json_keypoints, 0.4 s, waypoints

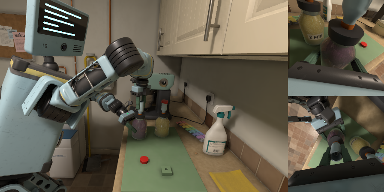R 461 -282 199, 0 1 -100, 100 9 0, 30. L 461 -281 67, 24 -87 -42, -96 -27 0, 86. Base. Camera -61 -856 478, 66 70 -27, 74 -67 6
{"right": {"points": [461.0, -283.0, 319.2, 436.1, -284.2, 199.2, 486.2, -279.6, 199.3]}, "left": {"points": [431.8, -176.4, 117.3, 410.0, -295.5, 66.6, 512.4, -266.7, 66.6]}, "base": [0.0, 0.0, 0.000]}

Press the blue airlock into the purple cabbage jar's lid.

{"right": {"points": [460.9, -282.8, 320.9, 422.8, -285.3, 200.9, 499.0, -279.3, 200.9]}, "left": {"points": [430.3, -177.3, 117.6, 414.0, -295.1, 66.7, 506.7, -268.3, 66.4]}, "base": [-0.4, -0.5, 0.001]}
